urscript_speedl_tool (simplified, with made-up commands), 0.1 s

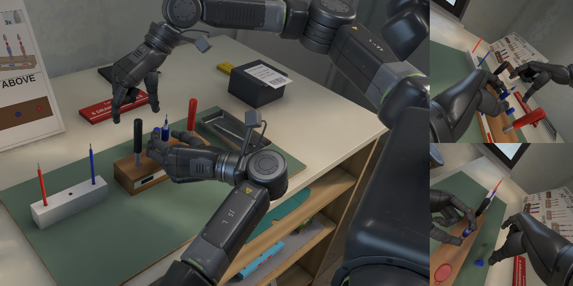R -107 465 698, -2 100 -1, -78 -2 -63, 53, tips 15 -2 126, 15 88 125, 7 44 74, -10 40 66, -21 39 60. L -38 484 650, -47 21 86, 87 -1 49, 25, tips 15 -27 124, 24 -67 126, 7 -67 125, -10 -40 66, -21 -39 59. Base. Camera 1376, 7 60 80, 99 -12 0

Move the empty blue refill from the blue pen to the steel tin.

right: speedl(in_tool([0.101, -0.017, -0.153, -0.18, 0.05, -0.15]), a=5)
right: rq_move(140)
right: set_thumb([0.000, 0.000, 0.000])
right: set_index([0.000, -0.055, -0.004])
right: set_middle([0.000, 0.000, 0.000])
right: set_ring([0.000, 0.000, 0.000])
right: set_little([0.000, 0.000, 0.000])
left: speedl(in_tool([0.000, 0.000, 0.000, 0.00, 0.00, 0.00]), a=5)
left: rq_move(189)
left: set_thumb([0.000, 0.000, 0.000])
left: set_index([0.000, 0.000, 0.000])
left: set_middle([0.000, 0.000, 0.000])
left: set_ring([0.000, 0.000, 0.000])
left: set_little([0.000, 0.000, 0.000])
set_base([0.000, 0.000, 0.00])
